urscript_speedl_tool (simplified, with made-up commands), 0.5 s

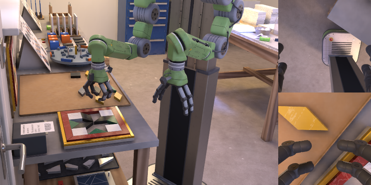R -157 635 1372, 1 100 0, 82 -1 -58, 35, tips 19 -26 131, 18 25 131, -18 26 131, -18 -25 131. L 156 545 1153, 0 100 0, -76 0 65, 126, tips 18 74 147, 18 -74 147, -18 -74 147, -18 74 147. Base. Camera 682, 2 40 92, 100 -5 0

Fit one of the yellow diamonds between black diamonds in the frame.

right: speedl(in_tool([0.121, -0.206, 0.001, 0.01, -0.02, -0.41]), a=5)
right: rq_move(184)
right: set_thumb([0.000, 0.000, 0.000])
right: set_index([0.000, 0.000, 0.000])
right: set_middle([0.000, 0.000, 0.000])
right: set_ring([0.000, 0.000, 0.000])
left: speedl(in_tool([-0.001, 0.001, 0.000, 0.00, 0.00, 0.00]), a=5)
left: rq_move(0)
left: set_thumb([0.000, 0.000, 0.000])
left: set_index([0.000, 0.000, 0.000])
left: set_middle([0.000, 0.000, 0.000])
left: set_ring([0.000, 0.000, 0.000])
set_base([0.000, 0.000, 0.000])
